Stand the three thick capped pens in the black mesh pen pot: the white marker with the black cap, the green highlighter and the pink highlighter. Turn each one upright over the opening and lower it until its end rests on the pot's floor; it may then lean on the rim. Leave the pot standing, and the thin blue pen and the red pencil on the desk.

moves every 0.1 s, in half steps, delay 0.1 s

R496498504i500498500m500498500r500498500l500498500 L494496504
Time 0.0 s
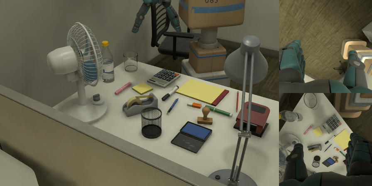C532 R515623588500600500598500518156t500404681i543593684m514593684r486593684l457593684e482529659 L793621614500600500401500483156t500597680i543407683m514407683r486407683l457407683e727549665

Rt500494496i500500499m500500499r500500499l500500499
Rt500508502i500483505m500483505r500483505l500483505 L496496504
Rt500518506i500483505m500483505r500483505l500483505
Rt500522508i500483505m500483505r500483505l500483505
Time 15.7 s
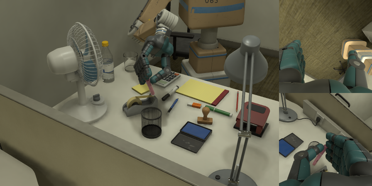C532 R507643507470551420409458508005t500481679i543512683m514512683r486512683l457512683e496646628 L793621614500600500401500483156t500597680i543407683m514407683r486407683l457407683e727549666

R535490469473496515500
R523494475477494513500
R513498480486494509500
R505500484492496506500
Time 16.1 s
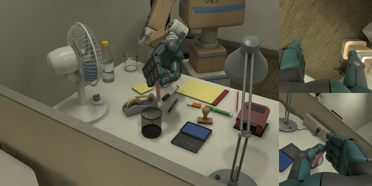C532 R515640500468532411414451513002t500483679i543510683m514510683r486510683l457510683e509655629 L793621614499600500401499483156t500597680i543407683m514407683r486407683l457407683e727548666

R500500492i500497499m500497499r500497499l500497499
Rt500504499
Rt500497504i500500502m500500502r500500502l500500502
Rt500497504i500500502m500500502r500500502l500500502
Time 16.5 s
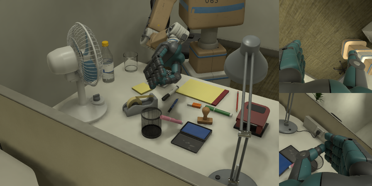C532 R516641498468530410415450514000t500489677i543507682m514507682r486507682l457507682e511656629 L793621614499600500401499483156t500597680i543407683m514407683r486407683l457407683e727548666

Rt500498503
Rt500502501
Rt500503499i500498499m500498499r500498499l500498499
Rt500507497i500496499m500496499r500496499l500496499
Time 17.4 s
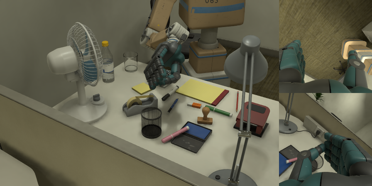C532 R515641498468530410415450514000t500490679i543507683m514507683r486507683l457507683e511656629 L793621614499600500401499483156t500597680i543407683m514407683r486407683l457407683e727548666

Rt500509495i500503500m500503500r500503500l500503500
Ri500503500m500503500r500503500l500504500
Ri500504500m500504500r500504500l500504500
Rt500505497i500504500m500504500r500504500l500504500
Ri500505500m500505500r500505500l500505500
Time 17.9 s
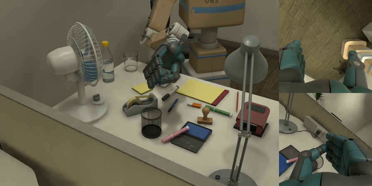C532 R515641498468530410415450514000t500496676i543513684m514513684r486513684l457513684e511656629 L793621614499600500401499483156t500597680i543407683m514407683r486407683l457407683e727548666

Ri500505500m500505500r500505500l500505500
Ri500506501m500506501r500506501l500506501
Ri500506501m500506501r500506501l500506501
Ri500506501m500506501r500506501l500506501
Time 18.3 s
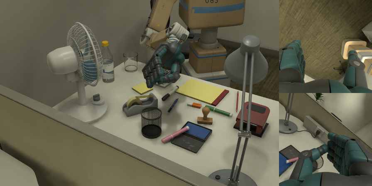C532 R515641498468530410415450514000t500499674i543518684m514518684r486518684l457518684e511656629 L793621614499600500401499483156t500597680i543407683m514407683r486407683l457407683e727548666

Ri500506501m500506501r500506501l500506501
Ri500506501m500506501r500506501l500506501
Ri500506501m500506501r500506501l500506501
Ri500506500m500506500r500506500l500506500
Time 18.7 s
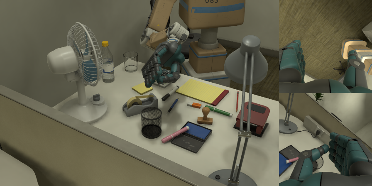C532 R515641498468530410415450514000t500499674i543525685m514525685r486525685l457525685e511656629 L793621614499600500401499483156t500597680i543407683m514407683r486407683l457407683e727548666

R496498502i500506500m500506500r500506500l500506500
Ri500506500m500506500r500506500l500506500
Ri500506500m500506500r500506500l500506500
Ri500506500m500506500r500506500l500506500
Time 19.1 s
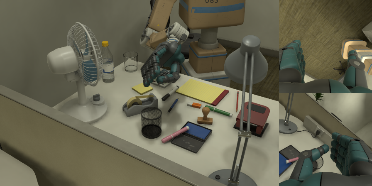C532 R515641498468530410415450514007t500499674i543532685m514532685r486532685l457532685e510656629 L793621614499600500401499483156t500597680i543407683m514407683r486407683l457407683e727548666

R498498502i500506500m500506500r500506500l500506500
R500502502506496504500i500507500m500507500r500507500l500507500
R504508502514490511500i500507500m500507500r500507500l500507500
R508516500521482519500i500507500m500507500r500507500l500507500
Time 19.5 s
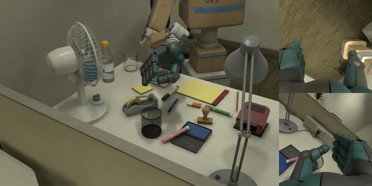C532 R515641498469531410415448512014t500499674i543539685m514539685r486539685l457539685e510655629 L793621614499600500401499483156t500597680i543407683m514407683r486407683l457407683e727548666

R512524498529476525500i500507500m500507500r500507500l500507500
R514528499533470527500i500506500m500506500r500506500l500506500 L494496504
R514528499533466527500i500506500m500506500r500506500l500506500
R514532499533464527500i500506499m500506499r500506499l500506499
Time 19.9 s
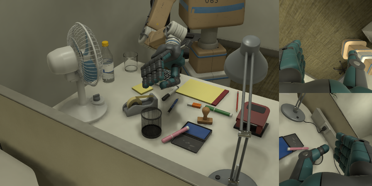C532 R519647497477544413426434486022t500499674i543546685m514546685r486546685l457546685e508653626 L793621614499600500401499483156t500597680i543407683m514407683r486407683l457407683e727549666

R516532499531462525500i500506499m500506499r500506499l500506499
R518532499529460525500i500505499m500505499r500505499l500505499
R518536499527460525500i500506499m500506499r500506499l500506499
R516538497525458523500i500506499m500506499r500506499l500506499
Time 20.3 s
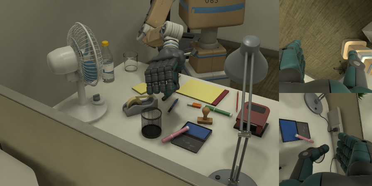C532 R523655497490560421450428452028t500499674i543553685m514553685r486553685l457553685e507648622 L793621614499600500401499483156t500597680i543407683m514407683r486407683l457407683e727549666

R514540499525456521500i500506499m500506499r500506499l500506499
R514542499523454521500
R516544499519454519500
R516548499517454517500
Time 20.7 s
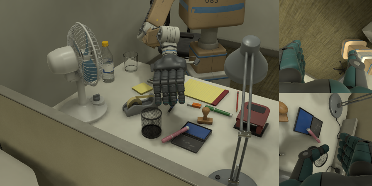C532 R527665496503573432483433428034t500499674i543559684m514559684r486559684l457559684e508644618 L793621614499600500401499483156t500597680i543407683m514407683r486407683l457407683e727548666

R514552499517456515500
R512554498514460513500 L494496506
R510550500510466508500
R506542502508474506500
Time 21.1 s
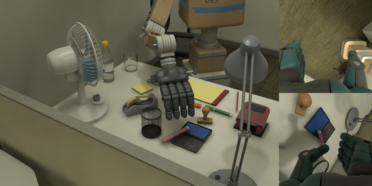C532 R531677495514582445517443420035t500499674i543560683m514560683r486560683l457560683e512640613 L793621614499600500401500483156t500597680i543407683m514407683r486407683l457407683e727548666

R502528502504484504500
R500512502502494502500
hold
R498496502
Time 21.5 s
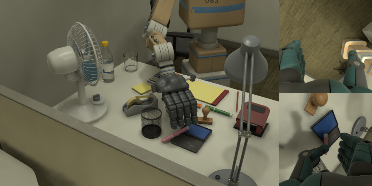C532 R532684495519585450530447421035t500499674i543560683m514560683r486560683l457560683e514639610 L793621614499600500401499483156t500597680i543407683m514407683r486407683l457407683e727548666

hold
R496500504
R496508502
R494518502
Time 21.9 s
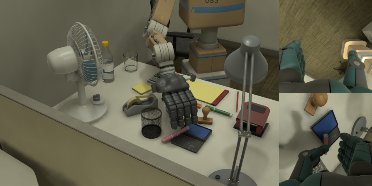C532 R532684495518585450530447420035t500499674i543560683m514560683r486560683l457560683e514639610 L793621614499600500401499483156t500597680i543407683m514407683r486407683l457407683e727548666

R492526502
R492528502498502500500
R494526502
R496520502
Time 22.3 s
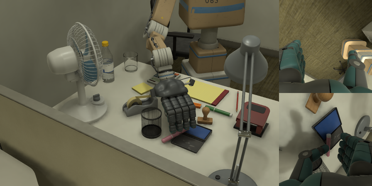C532 R531690494518585450529447420035t500499674i543560683m514560683r486560683l457560683e515640611 L793621614499600500401499483156t500597680i543407683m514407683r486407683l457407683e727548666

R498512502
R498508504
R498502504
hold
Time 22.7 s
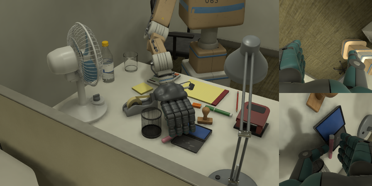C532 R531694494518585450529447421035t500499674i543560683m514560683r486560683l457560683e516641611 L793621614499600500401499483156t500597680i543407683m514407683r486407683l457407683e727548666

hold
Ri500491500m500491500r500491500l500491500
Ri500494501m500494501r500494501l500494501
hold
Ri500496501m500496501r500496501l500496501
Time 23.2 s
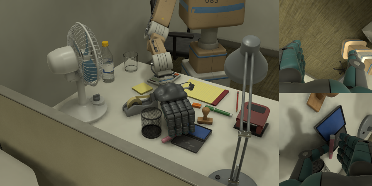C532 R531694494518585450529447421030t500499674i543555684m514555684r486555684l457555684e516641611 L793621614499600500401499483156t500597680i543407683m514407683r486407683l457407683e727548666

Ri500495501m500495501r500495501l500495501
Ri500495501m500495501r500495501l500495501
Ri500495501m500495501r500495501l500495501
Ri500494501m500494501r500494501l500494501
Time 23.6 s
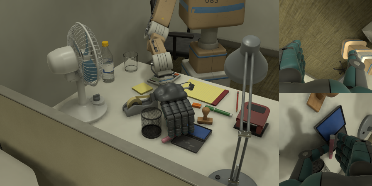C532 R531694494518585450529447421025t500499674i543550685m514550685r486550685l457550685e516641611 L793621614499600500401499483156t500597680i543407683m514407683r486407683l457407683e727548666

Ri500494500m500494500r500494500l500494500
Ri500494500m500494500r500494500l500494500
Ri500494500m500494500r500494500l500494500
Ri500494500m500494500r500494500l500494500
